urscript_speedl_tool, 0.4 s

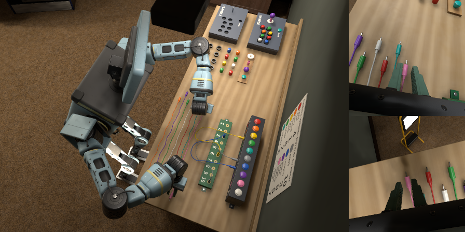R -23 1346 328, -13 93 -35, -93 0 36, 21. L 169 1346 830, 24 78 58, 93 -1 -37, 20. Base. Camera 1396, -1 87 49, 100 1 0

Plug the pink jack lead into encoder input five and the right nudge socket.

speedl(in_tool([-0.018, 0.000, 0.052, 0.01, 0.00, -0.03]), a=5) # right
rq_move(207) # right
speedl(in_tool([-0.029, 0.002, 0.043, 0.02, 0.00, -0.02]), a=5) # left
rq_move(210) # left
set_base([0.000, 0.000, 0.000])
